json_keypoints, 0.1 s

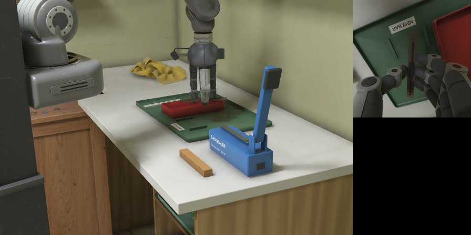R 586 46 93, 0 0 -100, 59 81 0, 11, tips 0 -19 175, 30 15 178, 0 15 178, -30 15 178. Camera -497 -1236 590, 57 76 -32, 79 -61 -3
{"arm": {"points": [585.9, 46.1, 213.3, 576.9, 33.5, 93.3, 595.1, 58.4, 93.3], "thumb": [0.0, -19.2, 175.4], "index": [30.3, 15.1, 178.0], "middle": [0.0, 15.0, 177.9], "ring": [-30.3, 14.9, 177.9]}}

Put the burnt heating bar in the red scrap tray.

{"arm": {"points": [601.4, 81.1, 211.2, 597.8, 72.5, 91.1, 607.0, 90.3, 91.2], "thumb": [0.0, -5.6, 170.2], "index": [30.3, 8.6, 175.3], "middle": [0.0, 7.2, 175.0], "ring": [-30.3, 7.3, 175.4]}}
